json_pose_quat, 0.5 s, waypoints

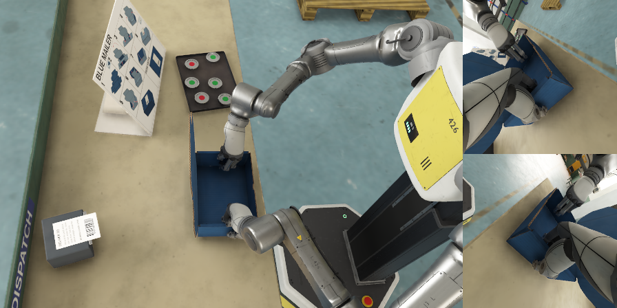R 556 -175 36, 32 -8 -94, 4 100 -7, 8, tips 17 38 132, 25 63 133, 6 63 133, -11 46 57. L 562 67 37, 31 6 -95, 0 100 7, 10, tips 17 -39 133, 25 -66 134, 7 -64 133, -11 -46 56. Base. Camera 725 492 1141, -15 -52 -84, -99 10 11
{"right": {"position": [0.556, -0.175, 0.036], "rotation": [0.162, 0.013, 0.986, -0.039], "gripper": 0.008, "thumb": [0.017, 0.038, 0.132], "index": [0.025, 0.063, 0.133], "middle": [0.006, 0.063, 0.133], "ring": [-0.011, 0.046, 0.057]}, "left": {"position": [0.562, 0.067, 0.037], "rotation": [0.159, 0.007, 0.987, 0.033], "gripper": 0.010, "thumb": [0.017, -0.039, 0.133], "index": [0.025, -0.066, 0.134], "middle": [0.007, -0.064, 0.133], "ring": [-0.011, -0.046, 0.056]}, "base": [0.000, 0.000, 0.000]}

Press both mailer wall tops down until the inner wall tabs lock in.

{"right": {"position": [0.555, -0.177, 0.019], "rotation": [0.147, 0.016, 0.988, -0.046], "gripper": 0.000, "thumb": [0.016, 0.043, 0.131], "index": [0.025, 0.061, 0.134], "middle": [0.007, 0.061, 0.134], "ring": [-0.011, 0.047, 0.060]}, "left": {"position": [0.560, 0.070, 0.018], "rotation": [0.147, 0.003, 0.988, 0.040], "gripper": 0.000, "thumb": [0.016, -0.044, 0.131], "index": [0.025, -0.065, 0.134], "middle": [0.007, -0.063, 0.133], "ring": [-0.011, -0.047, 0.060]}}
